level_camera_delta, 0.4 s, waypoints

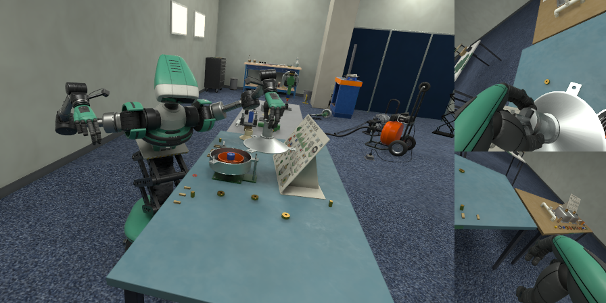R -486 390 995, 16 98 -8, 54 -16 -83, 44, tips 15 17 125, 24 76 125, 6 77 125, -10 40 66, -21 39 60. L 209 308 1133, 0 100 0, -33 0 95, 36, tips 16 -19 125, 25 -69 125, 7 -70 125, -10 -43 56, -22 -42 51. Base. Camera 598, 3 37 93, 100 -8 0

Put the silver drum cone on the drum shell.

R500500500500500500499t500500499i501500500l499500499 L358530549500500500485t502466489i497517495m499517494r500500500l501501501 B500500500
